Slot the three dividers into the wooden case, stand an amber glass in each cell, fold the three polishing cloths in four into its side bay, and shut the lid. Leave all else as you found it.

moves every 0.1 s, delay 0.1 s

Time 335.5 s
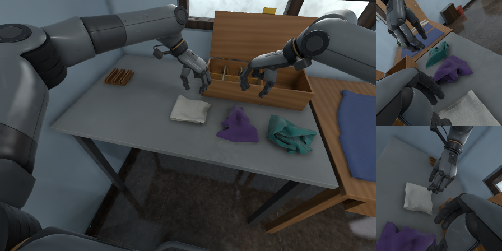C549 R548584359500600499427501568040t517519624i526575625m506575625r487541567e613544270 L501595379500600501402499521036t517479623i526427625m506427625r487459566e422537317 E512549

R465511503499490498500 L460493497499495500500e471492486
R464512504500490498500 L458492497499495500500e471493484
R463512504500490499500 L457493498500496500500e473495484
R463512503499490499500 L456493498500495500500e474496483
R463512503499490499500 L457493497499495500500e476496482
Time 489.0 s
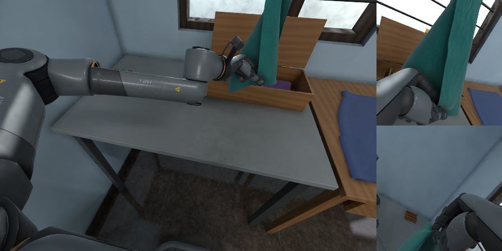C549 R553520373462590521421456544000t517543621i524557625m506555623r486543556e603526276 L553573359585550482480500402000t516460624i524449625m506452624r487460560e421547318 E512549

Lr500499498
Lr500499498
hold
Lr500499499
hold
Lr500499499
R502501500500502499500 L495499502501500502500
R504502500499505499500 L488498505502500505500
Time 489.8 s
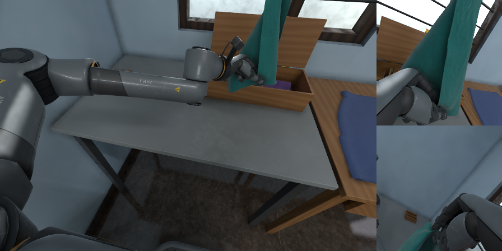C549 R553520373462590521421457544000t517543621i524557625m506555623r486543556e603525275 L553573359585550482480500402000t516460624i524449625m506452624r486458557e420546317 E512549

R506503500498508498500 L484498507503501508500
R507504500498511497500 L482498508503502510500
R508504500498512497500 L479497510503502511500
R508505500498512498500 L478496511504501512500e498461488
R507507501498512498500 L478495511504501512500e501462487
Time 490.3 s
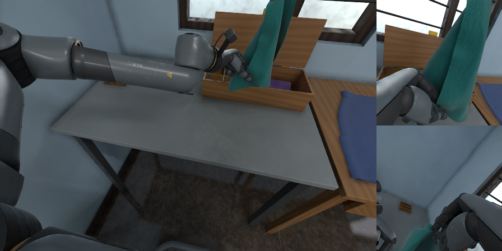C549 R557522373470592524429462559000t517543621i524557625m506555623r486543556e607524270 L543572364575564483477502403000t516460624i524449625m506452624r486457556e418529313 E512549

R507508501498512497500 L479494511504501511500e503466488
R506508500498512497500 L480493511504501511500e504470488
R506509500498512498500 L480493511504501512500
R506510500498512498500 L481492511504501512500
R505511501497512498500 L482491511504501511500
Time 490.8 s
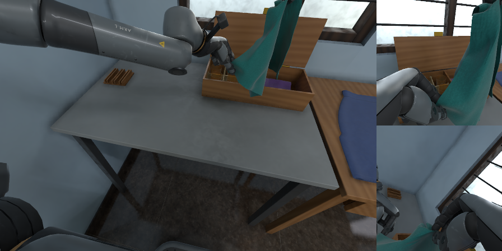C549 R561527374480594526443467576000t517543621i524557625m506555623r486543556e610522264 L531569370559580488474504403000t515460624i524449625m506453624r486457556e419513307 E512549

R504512501497512498500 L483491511504501511500
R502513501497512498500 L483490511504501512500
R501514500497512498500e501494494 L485489510505501512500
R501514500497512499500 L486488511505501511500
R501514500497512499500 L486488511504501511500
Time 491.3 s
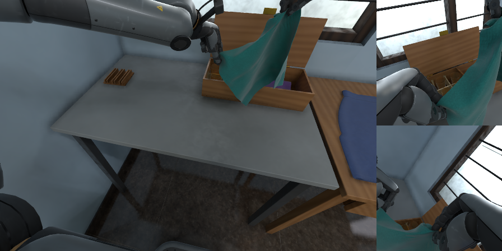C549 R563534374489596524462474589000t517543621i524557625m506554623r486543556e611520262 L521564377541591494471506404000t515460624i524449625m506453624r486457556e421508304 E512549

R500516501497513498500 L487488511504501511500
R499517501497512499500 L489487510505501511500
R498516501497512499500 L489487510505501511500e508491497
R497516501497512499500 L490486510505501511500
R496516501497512500500 L491486510505500511500
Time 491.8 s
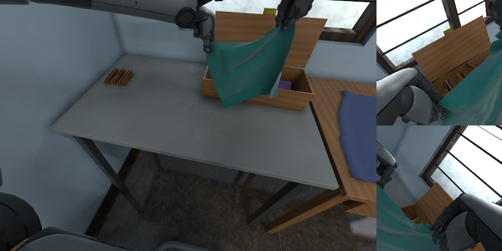C549 R563543375497598520484480597000t517543621i524557625m506554623r486543556e610520263 L513557383521598501468508406000t515460624i524449625m506453624r486457556e424504303 E512549

R497516501497511500500 L492488509505500510500
R498514501497510499500 L493490508504501508500
R497511501497507499500 L495492506503500507500
R498508500498505500500 L496493505502500505500
R499505500 L497495503
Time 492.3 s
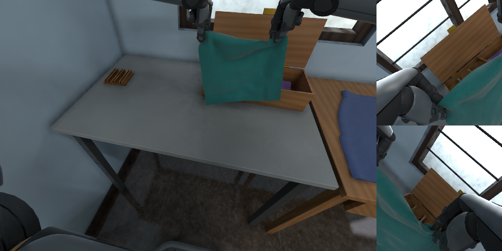C549 R562551375500599515501485599000t517543621i524557625m506554623r486543556e608520266 L509552387505600508466509406000t515460624i524449625m506453624r486457556e428502303 E512549

R499502500500501500500 L499498500501500501500
hold
hold
hold
hold
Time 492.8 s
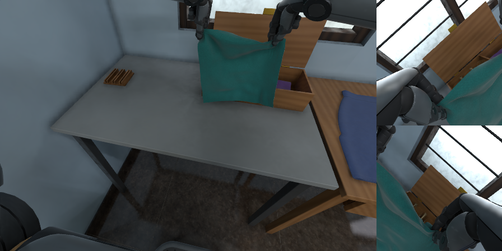C549 R561552375500599515503485599000t517543621i524557625m506554623r486543556e608521266 L509551388503600509466510407000t515460624i524449625m506453623r486457556e428502302 E512549

hold
hold
hold
hold
hold
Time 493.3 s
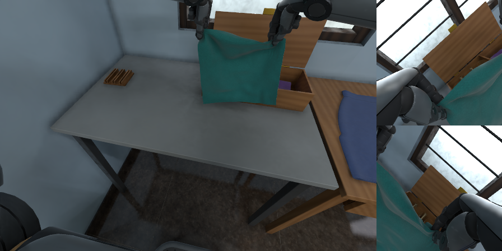C549 R561552375500599515503485599000t517543621i524557625m506554623r486543556e608521266 L509551388503600509466510407000t515460624i524449625m506453623r486457556e428502302 E512549

hold
hold
hold
hold
hold
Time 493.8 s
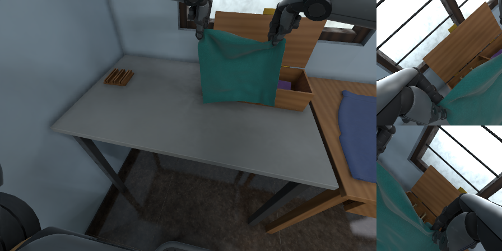C549 R561552375500599515503485599000t517543621i524557625m506554623r486543556e608521266 L509551388503600509466510407000t515460624i524449625m506453623r486457556e428502302 E512549

hold
hold
R501502501 L500501502
R502505503501501500500 L501502504
R502508504 L501503505501500499500
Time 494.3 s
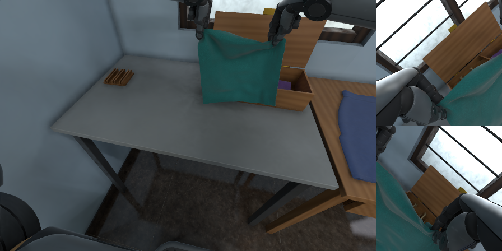C549 R562552376500599515503485599000t517543621i524557625m506554623r486543556e608521267 L509551388503600509466510407000t515460624i524449625m506453623r486457556e428502303 E512549

R502510505501501500500 L501504505
R503511506e499501502 L501504506501500500500
R503511506501501500500 L502504506501500500500
R503510505 L501504506502500499500
R503511505501501500500 L501503506
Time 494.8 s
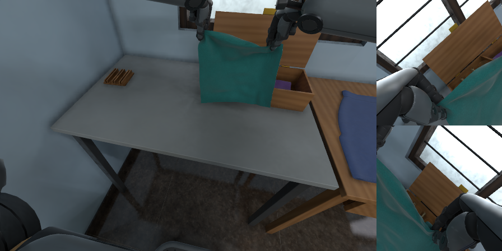C549 R563558379501599517505483598000t517543621i524557625m506554623r486543556e608523268 L510553392504599511466512407000t515460624i524449625m506453623r486457556e429504304 E512549

R502510506502502500500 L501503506
R502510505 L502504506501500500500
R503510505501501500500 L502504505
R503508505501501500500 L501503504501500500500e503499500
R502505503 L500501503
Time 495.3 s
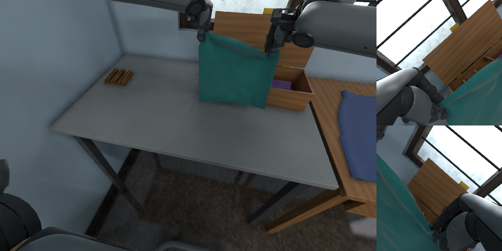C549 R564563382501598519507481598000t517543621i524557625m506554623r486543556e608525269 L510556395505599513466514407000t515460624i524449625m506453623r486457556e431505306 E512549

R501504501 L500500502501500499500
hold
hold
hold
hold
